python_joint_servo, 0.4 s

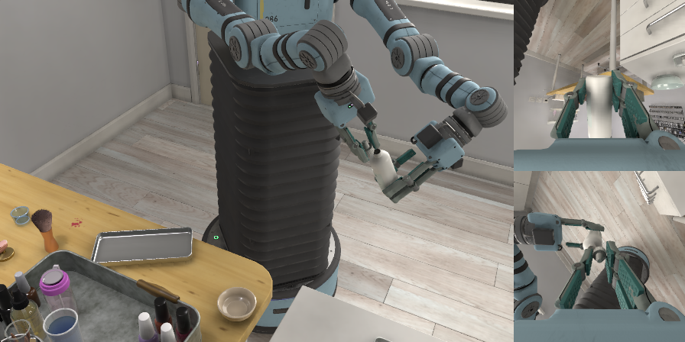R joints 78 -11 37 27 -109 -164, 544 -8 236, -3 46 -89, 9 -88 -46, 22. L joints 63 3 31 49 -98 -87, 539 65 125, -7 -74 -67, 100 -3 -6, 38. Torso joints 281. Camera 1219 -423 721, -78 24 -58, 29 96 0
right.servo_j([1.359, -0.195, 0.638, 0.465, -1.905, -2.871])
right.gripper.move(0.022)
left.servo_j([1.103, 0.044, 0.534, 0.854, -1.709, -1.520])
left.gripper.move(0.038)
torso.move(0.281)

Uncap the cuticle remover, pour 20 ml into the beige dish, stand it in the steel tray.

right.servo_j([1.248, -0.069, 0.725, 0.432, -1.928, -2.762])
right.gripper.move(0.010)
left.servo_j([1.101, 0.044, 0.538, 0.854, -1.710, -1.519])
left.gripper.move(0.027)
